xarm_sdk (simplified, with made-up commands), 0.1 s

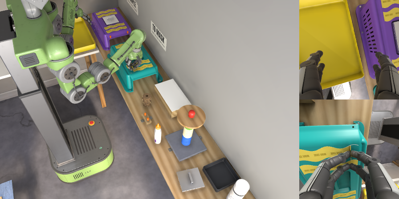R 486 3 129, -14 13 -98, -99 0 14, 0, tips 18 -2 144, 18 9 146, -18 7 145, -18 -5 145. L 297 577 160, 14 23 -96, 96 -26 8, 126, tips 18 74 147, 18 -74 147, -18 -74 147, -18 74 147. Base. Camera 79 -1172 1256, 27 59 -76, 91 -41 0
right.set_servo_cartesian([486.2, 3.3, 129.3, 171.8, 7.6, -91.3])
right.set_gripper_position(0)
right.move_thumb(18.2, -1.6, 144.4)
right.move_index(18.4, 9.5, 146.3)
right.move_middle(-18.4, 6.7, 145.3)
right.move_ring(-18.4, -4.5, 145.3)
left.set_servo_cartesian([296.6, 576.7, 159.7, 175.4, -15.2, 76.1])
left.set_gripper_position(850)
left.move_thumb(18.4, 74.0, 146.6)
left.move_index(18.4, -74.1, 146.5)
left.move_middle(-18.4, -74.1, 146.5)
left.move_ring(-18.4, 74.1, 146.5)
base.move(0.0, 0.0, 0.0)

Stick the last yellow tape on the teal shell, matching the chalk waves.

right.set_servo_cartesian([488.0, 3.8, 125.5, 171.7, 7.9, -91.2])
right.set_gripper_position(12)
right.move_thumb(18.3, -0.5, 144.3)
right.move_index(18.4, 17.1, 146.2)
right.move_middle(-18.4, 19.7, 147.3)
right.move_ring(-18.4, -3.5, 144.9)
left.set_servo_cartesian([298.1, 576.8, 159.1, 175.5, -15.2, 76.1])
